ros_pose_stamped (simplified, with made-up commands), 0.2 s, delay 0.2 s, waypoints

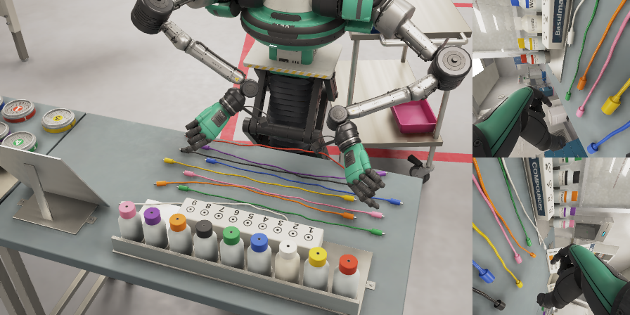R 419 -176 112, 0 -77 -64, 100 1 -1, 44, tips 15 4 124, 15 83 125, 6 43 75, -10 40 67, -21 39 60. L 449 348 80, 3 77 -63, -100 4 0, 45, tips 15 -4 124, 15 -84 126, 6 -44 75, -10 -40 66, -21 -39 59. Base. Camera 1528 373 1072, -72 -27 -64, -33 94 -3
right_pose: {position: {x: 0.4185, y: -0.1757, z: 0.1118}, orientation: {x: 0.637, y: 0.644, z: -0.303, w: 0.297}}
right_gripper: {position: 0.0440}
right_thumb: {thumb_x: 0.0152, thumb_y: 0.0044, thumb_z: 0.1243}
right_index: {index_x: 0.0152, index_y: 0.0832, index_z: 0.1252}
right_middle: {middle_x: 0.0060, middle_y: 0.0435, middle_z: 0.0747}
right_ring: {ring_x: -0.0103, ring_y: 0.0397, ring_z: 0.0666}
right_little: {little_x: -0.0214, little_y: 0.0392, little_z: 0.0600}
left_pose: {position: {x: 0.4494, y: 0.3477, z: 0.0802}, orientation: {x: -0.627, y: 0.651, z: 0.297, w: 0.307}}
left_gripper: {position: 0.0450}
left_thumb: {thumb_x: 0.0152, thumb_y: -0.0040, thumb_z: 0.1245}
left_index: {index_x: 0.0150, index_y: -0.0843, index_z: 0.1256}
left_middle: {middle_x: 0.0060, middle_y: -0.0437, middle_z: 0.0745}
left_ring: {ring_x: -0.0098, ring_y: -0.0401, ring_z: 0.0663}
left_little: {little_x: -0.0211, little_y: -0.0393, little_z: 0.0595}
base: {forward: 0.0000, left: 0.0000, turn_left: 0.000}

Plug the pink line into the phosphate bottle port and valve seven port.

right_pose: {position: {x: 0.4394, y: -0.1748, z: 0.0578}, orientation: {x: 0.636, y: 0.646, z: -0.300, w: 0.298}}
right_gripper: {position: 0.0208}
right_thumb: {thumb_x: 0.0152, thumb_y: 0.0217, thumb_z: 0.1244}
right_index: {index_x: 0.0152, index_y: 0.0712, index_z: 0.1252}
right_middle: {middle_x: 0.0063, middle_y: 0.0442, middle_z: 0.0752}
right_ring: {ring_x: -0.0098, ring_y: 0.0397, ring_z: 0.0671}
right_little: {little_x: -0.0215, little_y: 0.0391, little_z: 0.0602}
left_pose: {position: {x: 0.4494, y: 0.3477, z: 0.0542}, orientation: {x: -0.631, y: 0.650, z: 0.295, w: 0.304}}
left_gripper: {position: 0.0224}
left_thumb: {thumb_x: 0.0152, thumb_y: -0.0206, thumb_z: 0.1247}
left_index: {index_x: 0.0151, index_y: -0.0704, index_z: 0.1256}
left_middle: {middle_x: 0.0062, middle_y: -0.0435, middle_z: 0.0752}
left_ring: {ring_x: -0.0103, ring_y: -0.0401, ring_z: 0.0657}
left_little: {little_x: -0.0206, little_y: -0.0385, little_z: 0.0598}
base: {forward: -0.0004, left: 0.0001, turn_left: -0.001}
